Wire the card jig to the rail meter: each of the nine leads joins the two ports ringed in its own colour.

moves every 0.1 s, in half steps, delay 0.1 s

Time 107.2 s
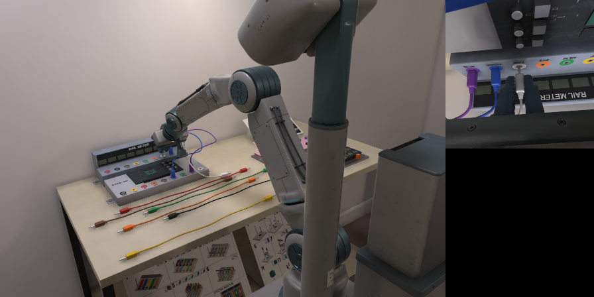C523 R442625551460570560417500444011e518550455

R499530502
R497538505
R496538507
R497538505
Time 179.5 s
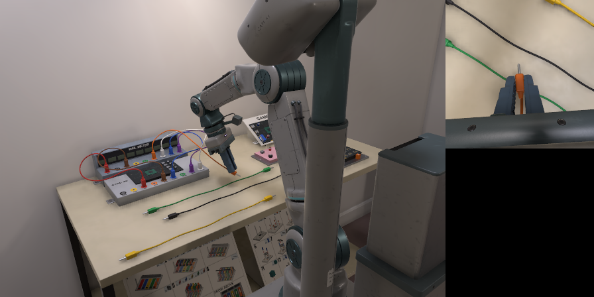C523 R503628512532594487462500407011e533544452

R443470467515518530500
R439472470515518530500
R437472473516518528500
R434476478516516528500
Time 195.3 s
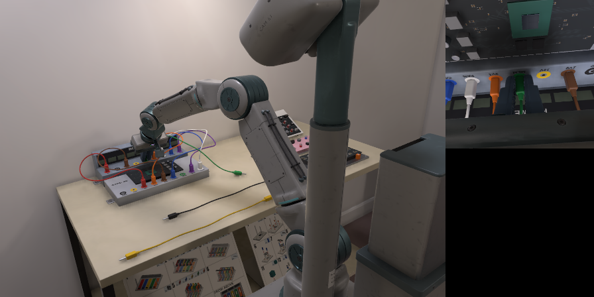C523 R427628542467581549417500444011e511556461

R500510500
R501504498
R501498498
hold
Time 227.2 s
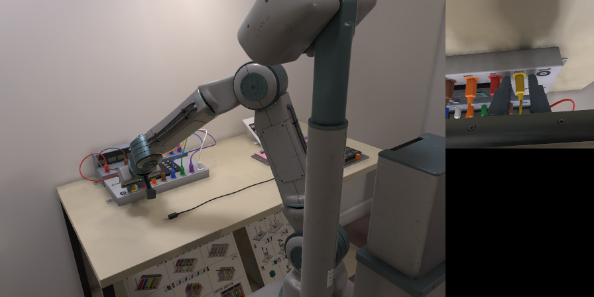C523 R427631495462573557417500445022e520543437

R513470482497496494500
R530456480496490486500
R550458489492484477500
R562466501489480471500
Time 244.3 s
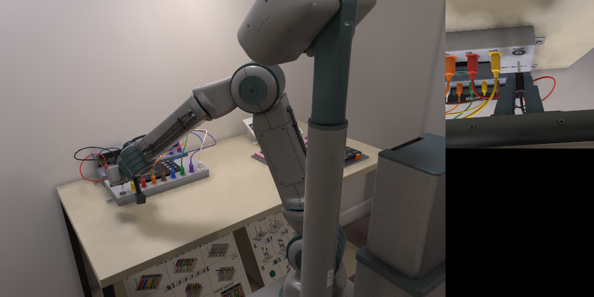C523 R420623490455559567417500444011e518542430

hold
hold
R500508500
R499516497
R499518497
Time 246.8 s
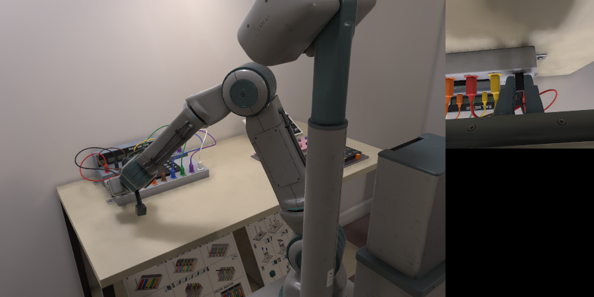C523 R420631490455558568417500445011e514544432

R503498499500500500511
hold
hold
R500500500
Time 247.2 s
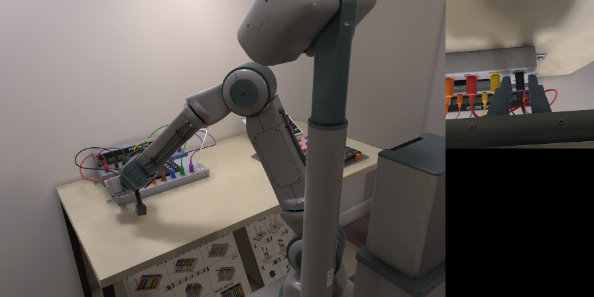C523 R420630490455558568417500445022e515544432

R503494495
R512480484499500497500
R519460471496500495500
R523444465490500494500
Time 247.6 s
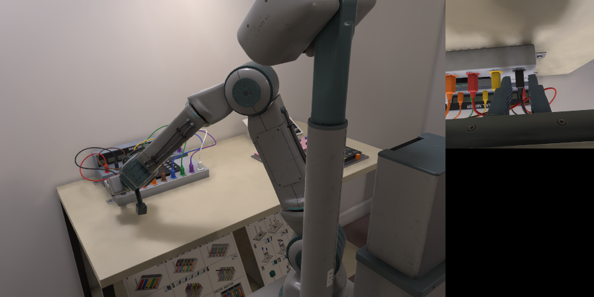C523 R421628489455558568417501445022e516543430

R519452471488500493500
R511476485
hold
hold
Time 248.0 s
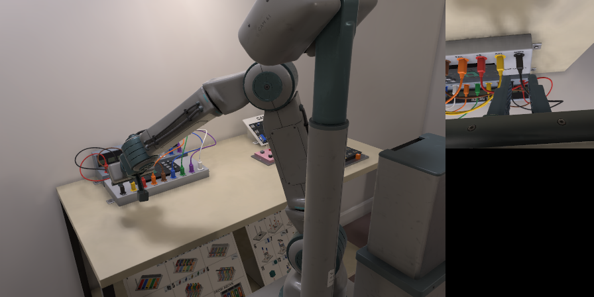C523 R425620483458564564417500444022e524540427

hold
R508468486493500496540
R519436471486500492540
R522424466484500491540
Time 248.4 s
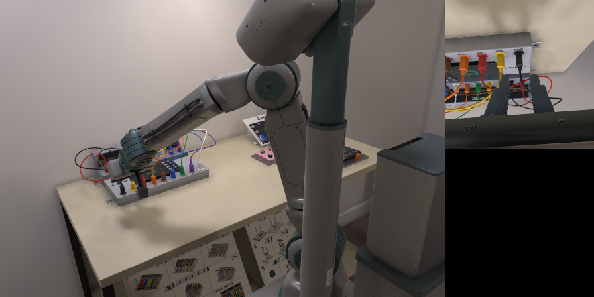C523 R426615481459567562417500445042e526539426

R517436470485500489523
R514448476487498490500
R512458479490498494500
R507476488
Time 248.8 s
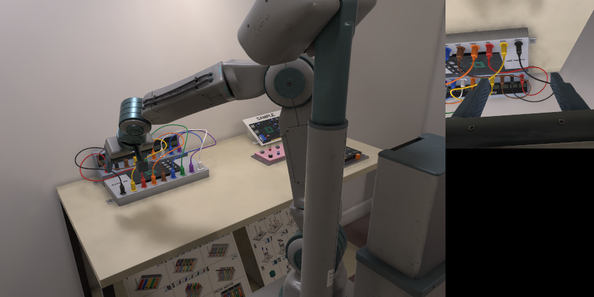C523 R430602475464575555417500444080e534537422

R502492497
hold
hold
hold
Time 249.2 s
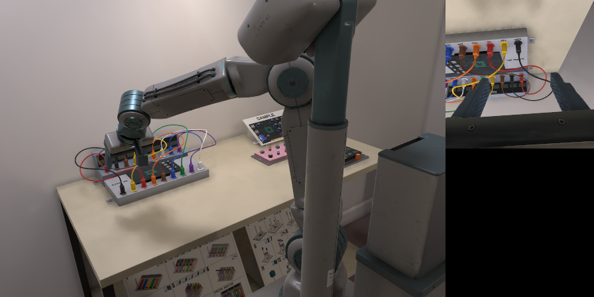C523 R431600474464576553417500444080e535537422

hold
hold
hold
hold
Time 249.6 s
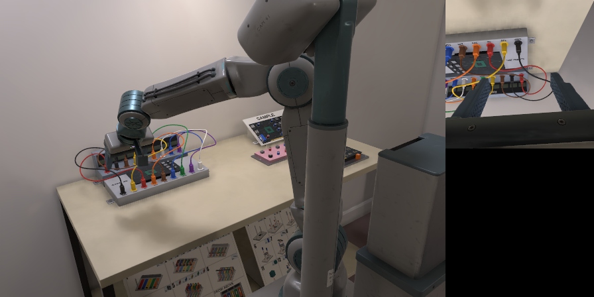C523 R431600474464576554417500444080e535537422

hold
hold
hold
hold
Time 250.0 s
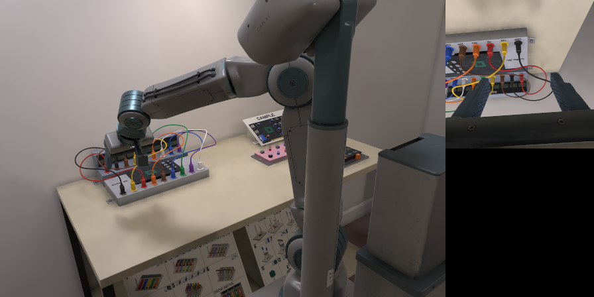C523 R431600474464576554417500444080e535537422

done
